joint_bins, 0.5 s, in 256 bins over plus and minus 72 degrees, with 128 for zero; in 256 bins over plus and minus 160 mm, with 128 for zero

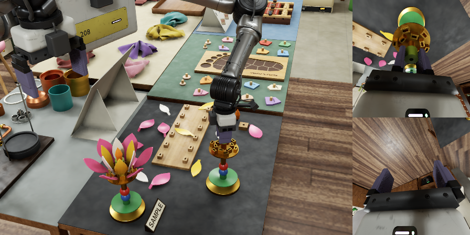R joints 111 64 -86 101 104 -110 39, 469 -390 650, 0 0 -100, 0 100 0, 94. L joints 75 32 -111 100 71 -64 -56, 461 139 211, 0 0 -100, 76 -65 0, 28. Torso joints 553. Base. Camera 1073 -701 975, -58 60 -55, 74 68 -5

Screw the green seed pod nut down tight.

128 128 128 128 128 128 128 255 136 125 117 128 133 136 30 62 127 128 128 128
